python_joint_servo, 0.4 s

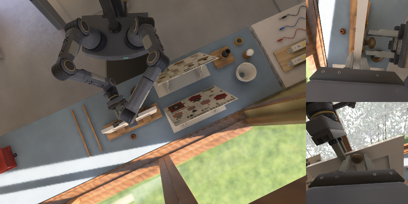R joints -10 62 12 110 -4 -74 -15, 592 42 241, 93 37 1, 36 -90 -25, 40. L joints 0 57 32 59 135 -81 144, 607 97 242, 1 -2 -100, -93 -36 0, 19. Torso joints 588. Base. Camera 688 228 1520, -14 0 -99, 5 100 0
right.servo_j([-0.167, 1.090, 0.213, 1.920, -0.073, -1.296, -0.254])
right.gripper.move(0.040)
left.servo_j([0.006, 0.989, 0.558, 1.027, 2.357, -1.406, 2.510])
left.gripper.move(0.019)
torso.move(0.588)
base.move(0.000, 0.000, 0.000)

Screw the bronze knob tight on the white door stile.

right.servo_j([-0.434, 1.070, -0.087, 1.922, 0.034, -1.290, -0.885])
left.servo_j([0.006, 0.988, 0.559, 1.026, 2.357, -1.407, 2.509])
left.gripper.move(0.000)
